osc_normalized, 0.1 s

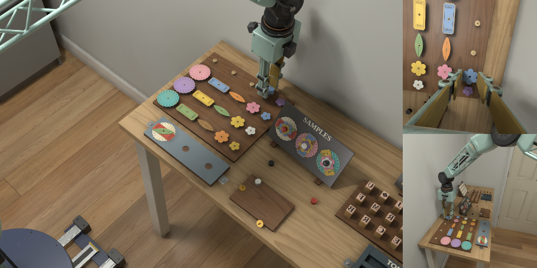R 940 -387 60, 0 0 -100, 100 -1 0, 39. Base. Camera 75 -903 1185, 43 40 -81, 67 -74 -1

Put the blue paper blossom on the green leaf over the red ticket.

[-0.065, 0.030, 0.007, 0.000, 0.000, 0.000, 0.60, 0.000, 0.000, 0.000]
